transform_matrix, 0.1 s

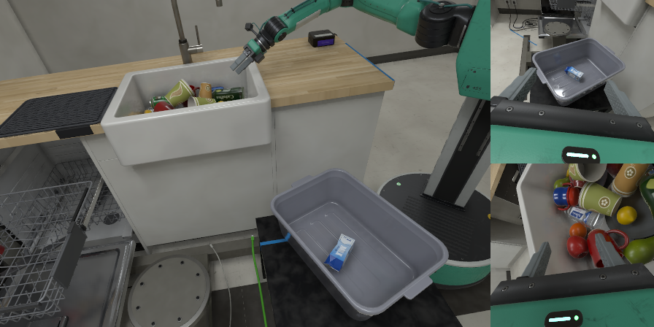R 399 -852 990, 66 -49 -58, -75 -37 -54, 72. L 444 111 919, 47 -79 -39, -87 -49 -5, 110. Camera 1222 -116 1426, -56 -52 -65, -61 79 -10
right matrix: -0.053 -0.754 0.655 0.399 -0.789 -0.371 -0.490 -0.852 0.612 -0.543 -0.575 0.990; gripper: 0.072
left matrix: 0.152 -0.871 0.468 0.444 -0.364 -0.489 -0.792 0.111 0.919 -0.050 -0.392 0.919; gripper: 0.110

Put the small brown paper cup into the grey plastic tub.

right matrix: -0.176 -0.802 0.570 0.379 -0.808 -0.213 -0.549 -0.904 0.562 -0.557 -0.611 0.981
left matrix: 0.151 -0.871 0.468 0.444 -0.364 -0.489 -0.793 0.111 0.919 -0.050 -0.390 0.918
